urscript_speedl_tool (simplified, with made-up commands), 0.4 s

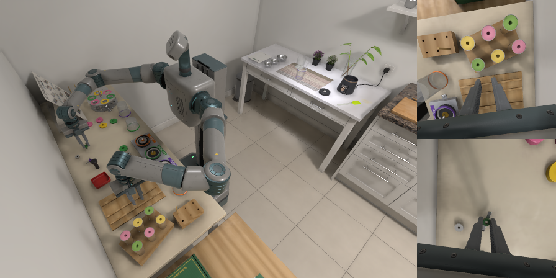R -762 1009 906, 0 100 0, 77 0 63, 17. L -309 871 463, 0 100 0, -78 0 -63, 27. Base. Camera 1048, 0 72 69, 100 0 0

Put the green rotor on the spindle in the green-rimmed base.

right: speedl(in_tool([-0.203, 0.180, -0.068, 0.01, -0.01, -0.16]), a=5)
right: rq_move(255)
left: speedl(in_tool([0.000, 0.000, 0.000, 0.00, 0.00, 0.00]), a=5)
left: rq_move(202)
set_base([0.000, 0.000, 0.000])
